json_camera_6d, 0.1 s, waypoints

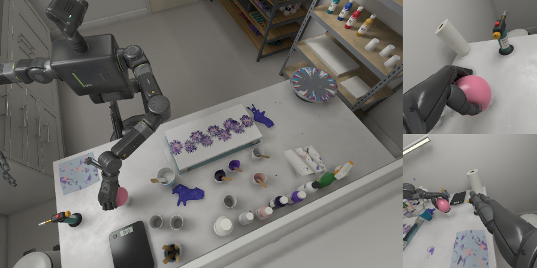R -771 116 883, 81 13 58, 18 87 -46, 29, tips 56 104 74, 26 143 97, 4 153 102, -17 145 98, -40 123 85. L -406 285 925, 0 46 89, 31 -84 44, 72, tips 16 -2 124, 21 -88 126, 4 -89 125, -12 -85 122, -28 -85 109. Base. Camera 1097, 0 -46 -89
{"right": {"position": [-0.771, 0.116, 0.883], "rotation": [0.563, -0.473, -0.678, 0.184, 0.871, -0.455], "gripper": 0.029, "thumb": [0.056, 0.104, 0.074], "index": [0.026, 0.143, 0.097], "middle": [0.004, 0.153, 0.102], "ring": [-0.017, 0.145, 0.098], "little": [-0.040, 0.123, 0.085]}, "left": {"position": [-0.406, 0.285, 0.925], "rotation": [-0.952, -0.270, 0.143, 0.305, -0.844, 0.441], "gripper": 0.072, "thumb": [0.016, -0.002, 0.124], "index": [0.021, -0.088, 0.126], "middle": [0.004, -0.089, 0.125], "ring": [-0.012, -0.085, 0.122], "little": [-0.028, -0.085, 0.109]}, "base": [0.000, 0.000, 0.000]}

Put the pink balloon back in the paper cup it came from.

{"right": {"position": [-0.771, 0.116, 0.884], "rotation": [0.563, -0.473, -0.678, 0.184, 0.871, -0.455], "gripper": 0.029, "thumb": [0.056, 0.104, 0.074], "index": [0.026, 0.143, 0.097], "middle": [0.004, 0.154, 0.102], "ring": [-0.017, 0.145, 0.098], "little": [-0.040, 0.123, 0.085]}, "left": {"position": [-0.407, 0.290, 0.937], "rotation": [-0.952, -0.269, 0.143, 0.305, -0.844, 0.441], "gripper": 0.057, "thumb": [0.016, -0.008, 0.125], "index": [0.021, -0.085, 0.126], "middle": [0.004, -0.088, 0.125], "ring": [-0.012, -0.083, 0.122], "little": [-0.028, -0.085, 0.109]}, "base": [0.000, -0.001, 0.000]}
